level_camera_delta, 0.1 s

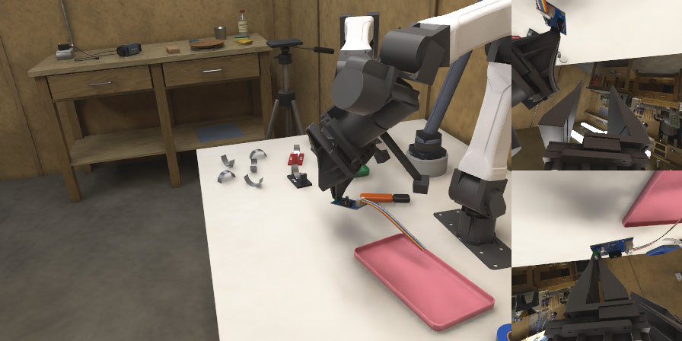R 130 429 774, -39 76 -51, 70 -12 -71, 6. L 102 342 670, -60 66 45, -55 6 -83, 48. Camera 517, -3 43 90, 100 8 0

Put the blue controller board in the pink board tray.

R519507460494501501494 L495495458498496498500
